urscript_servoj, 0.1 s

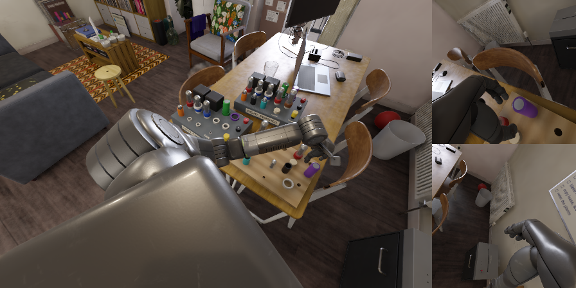R joints 114 38 -75 77 -102 94 -143, 554 -230 1335, 0 0 -100, 100 0 0, 96, tips 15 -12 123, 21 106 124, 4 106 125, -13 107 122, -28 104 102. L joints 29 18 -27 91 20 -73 14, 540 149 867, 0 0 -100, -97 24 0, 46, tips 15 -16 124, 23 -77 125, 6 -77 125, -10 -40 66, -22 -39 60. Torso joints 370. Base. Head 58 54. Camera 33 60 1452, 31 49 -81, 85 -53 0
servoj([1.9899, 0.6634, -1.3098, 1.3399, -1.7765, 1.6424, -2.4967]) # right
rq_move(0) # right
set_thumb([0.015, -0.012, 0.123]) # right
set_index([0.021, 0.106, 0.124]) # right
set_middle([0.004, 0.106, 0.125]) # right
set_ring([-0.013, 0.107, 0.122]) # right
set_little([-0.028, 0.104, 0.102]) # right
servoj([0.5032, 0.3148, -0.4744, 1.5889, 0.3576, -1.2666, 0.2359]) # left
rq_move(134) # left
set_thumb([0.015, -0.016, 0.124]) # left
set_index([0.023, -0.077, 0.125]) # left
set_middle([0.006, -0.077, 0.125]) # left
set_ring([-0.010, -0.040, 0.066]) # left
set_little([-0.022, -0.039, 0.060]) # left
set_torso([0.370])
set_base([0.000, 0.000, 0.0000])
set_head([1.0080, 0.9498])

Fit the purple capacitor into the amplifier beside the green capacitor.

servoj([0.5164, 0.2515, -0.4977, 1.5617, 0.2640, -1.2850, 0.3188]) # left
set_thumb([0.016, -0.016, 0.124]) # left
set_ring([-0.010, -0.040, 0.065]) # left
set_base([0.000, 0.000, 0.0002])
